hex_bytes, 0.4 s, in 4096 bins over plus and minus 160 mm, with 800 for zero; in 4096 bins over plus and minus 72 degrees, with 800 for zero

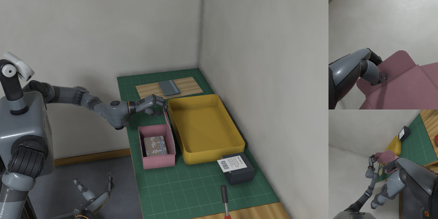R -256 877 778, -40 -16 90, 85 29 43, 96, tips 17 -13 122, 29 106 123, 6 107 125, -18 107 121. L -3 898 1203, 82 56 12, -55 83 -9, 4, tips 17 -35 123, 24 -57 124, 6 -54 123, -13 -55 122. Base. Camera 1912, 0 59 80, 100 0 0

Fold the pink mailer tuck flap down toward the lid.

8028028048008008000008008008008008008008008008008008008007FD9467FC9847F77FCFFF7F881A80F80080080080080E7FD800800800800800800
